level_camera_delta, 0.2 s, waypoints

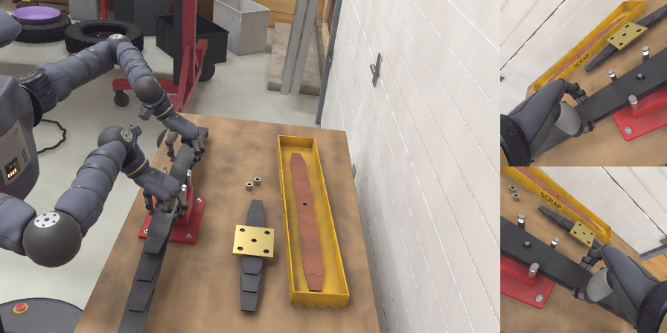R -142 771 989, 2 100 3, 100 -1 -8, 44, tips 15 15 125, 23 73 125, 6 74 125, -10 42 56, -22 41 51. L -124 771 1239, 1 100 -3, -100 1 8, 44, tips 15 -16 124, 24 -75 125, 6 -75 126, -10 -43 56, -22 -42 51. Base. Camera 892, 5 53 85, 100 -8 0

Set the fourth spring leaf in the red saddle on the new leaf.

R500504500500498500485t504534491i499484496m500483494r501499501l501499501 L500504500499499500486t503467491i498516497m499517495r500500501l500500501 B500500500
